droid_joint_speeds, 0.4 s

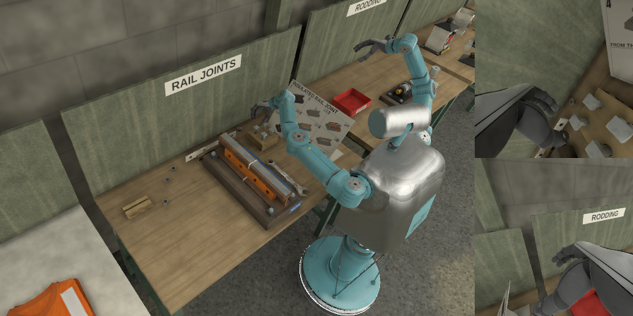R joints 127 62 -60 96 79 -93 87, 549 -333 481, 45 54 -71, 77 -64 0, 83, tips 15 -2 124, 24 96 125, 6 96 125. L joints 103 1 -83 42 48 -77 35, 734 113 148, 0 34 -94, -100 1 0, 42, tips 15 -18 125, 24 -75 125, 6 -75 125. Torso joints 212. Base. Camera -173 1143 1329, 48 -48 -74, -64 -76 8

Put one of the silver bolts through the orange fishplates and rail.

[0.00, 0.00, 0.00, 0.00, 0.00, 0.00, 0.00, 0.14, 0.000, 0.000, 0.000, 0.000, 0.000, 0.000, 0.000, 0.000, 0.000, -0.10, 0.00, -0.02, -0.01, -0.05, 0.08, 0.03, 0.56, 0.000, 0.000, 0.000, 0.000, 0.000, 0.000, 0.000, 0.000, 0.000, 0.000, 0.000, 0.000, 0.000]
